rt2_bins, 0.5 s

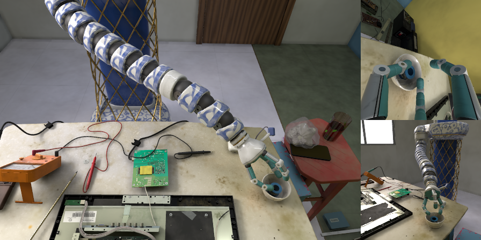R 824 630 75, 60 68 -41, 78 -41 46, 46, tips 0 -30 146, 26 15 147, -29 15 147. Camera 1216 318 749, -68 2 -73, 0 100 2

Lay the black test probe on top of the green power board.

0 129 128 167 128 128 128 173 128 128 128 128 128 128 130 129 128
